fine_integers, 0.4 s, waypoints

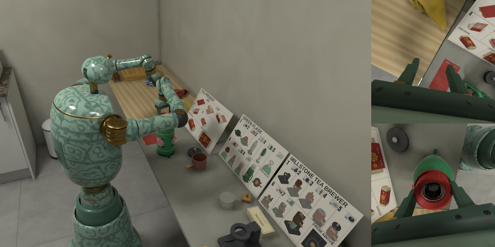R 476 -18 1016, 0 0 -100, -100 -4 0, 69. L 612 272 1073, 37 2 -93, 6 -100 0, 58. Base. Camera -369 -1338 1908, 52 68 -51, 80 -60 1
47596,-1804,101560,-22667,21739,-36,6927,61188,27243,107303,-30726,-888,-5848,5795,0,0,0

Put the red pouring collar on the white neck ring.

47530,-1788,100987,-11763,29136,-30,5935,61226,27218,107277,-30726,-888,-5839,5795,-4,-2,-1
